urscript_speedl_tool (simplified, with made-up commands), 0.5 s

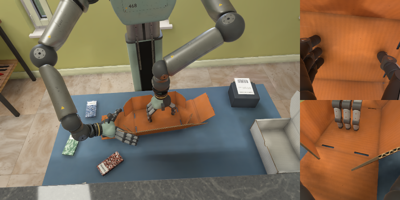R -145 831 543, 84 38 39, 44 -5 -90, 126, tips 0 -102 125, 23 103 128, 0 102 129, -23 102 129. L 10 839 600, -1 100 -1, 99 1 14, 101, tips 0 60 145, 23 -58 146, 0 -58 146, -23 -58 147. Base. Camera 858, -4 77 64, 100 6 0

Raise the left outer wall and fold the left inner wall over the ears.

right: speedl(in_tool([-0.019, 0.050, -0.015, 0.01, 0.01, -0.17]), a=5)
right: rq_move(0)
right: set_thumb([0.000, 0.000, 0.000])
right: set_index([0.000, 0.000, 0.003])
right: set_middle([0.000, 0.000, 0.000])
right: set_ring([0.000, 0.000, 0.000])
left: speedl(in_tool([0.000, 0.001, 0.000, 0.00, 0.00, 0.00]), a=5)
left: rq_move(80)
left: set_thumb([0.000, 0.000, 0.000])
left: set_index([0.000, 0.000, 0.000])
left: set_middle([0.000, 0.000, 0.000])
left: set_ring([0.000, -0.002, -0.002])
set_base([0.000, 0.000, 0.000])
